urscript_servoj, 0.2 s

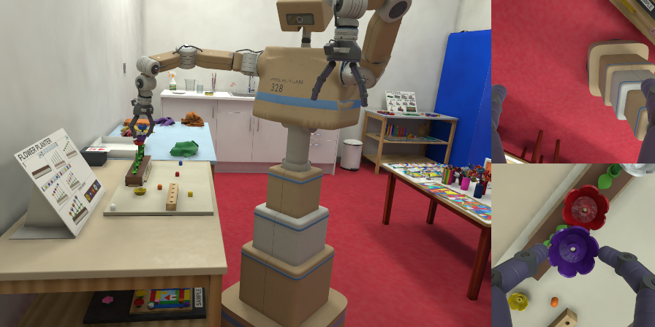R joints 99 50 -118 61 -76 4 -78, 425 -558 214, -1 -19 -98, -100 2 0, 47, tips 0 -32 146, 0 32 147. L joints 145 26 -145 76 -83 51 -152, 417 380 474, 0 0 -100, 0 -100 0, 126, tips 0 75 146, 0 -74 147. Torso joints 590. Base. Camera 1336 860 562, -73 -63 -27, -67 74 5
servoj([1.7296, 0.8775, -2.0653, 1.0601, -1.3264, 0.0749, -1.3640]) # right
rq_move(159) # right
set_thumb([0.000, -0.032, 0.146]) # right
set_index([0.000, 0.032, 0.147]) # right
servoj([2.5315, 0.4576, -2.5264, 1.3206, -1.4501, 0.8847, -2.6442]) # left
rq_move(0) # left
set_thumb([0.000, 0.075, 0.146]) # left
set_index([0.000, -0.074, 0.147]) # left
set_torso([0.590])
set_base([0.000, 0.000, 0.0000])

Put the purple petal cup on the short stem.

servoj([1.6520, 0.7617, -2.0907, 0.8930, -1.2440, 0.1304, -1.4694]) # right
rq_move(162) # right
set_thumb([0.000, -0.032, 0.145]) # right
set_index([0.000, 0.031, 0.147]) # right
servoj([2.5339, 0.4592, -2.5257, 1.3234, -1.4516, 0.8851, -2.6437]) # left
set_base([0.000, 0.000, 0.0003])
